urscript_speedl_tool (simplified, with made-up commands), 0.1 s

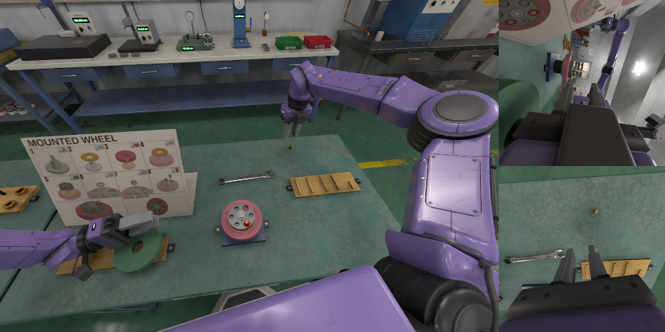R 159 437 524, -1 100 0, 97 1 25, 27. L -268 456 186, 94 0 34, 0 -100 0, 32. Base. Head -14 50. Camera 583, 0 77 64, 100 0 0

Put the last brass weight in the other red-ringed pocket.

right: speedl(in_tool([0.114, 0.100, 0.164, 0.00, 0.00, -0.06]), a=5)
right: rq_move(183)
left: speedl(in_tool([0.000, 0.000, 0.000, 0.00, 0.00, 0.00]), a=5)
left: rq_move(169)
set_base([0.000, 0.000, 0.00])
set_head([0.00, 0.00])
